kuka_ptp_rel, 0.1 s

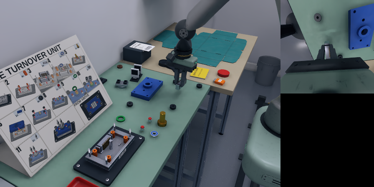R joints 40 26 34 123 -24 38 -73, 447 -79 927, 0 0 -100, 100 -10 0, 15. Torso joints 536. Base. Camera 157 808 1467, 39 -74 -54, -88 -48 1

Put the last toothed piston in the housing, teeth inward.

PTP_REL {A1 -3.14, A2 -0.15, A3 0.39, A4 -0.32, A5 0.21, A6 0.71, A7 3.10}
GRIP(0.4)
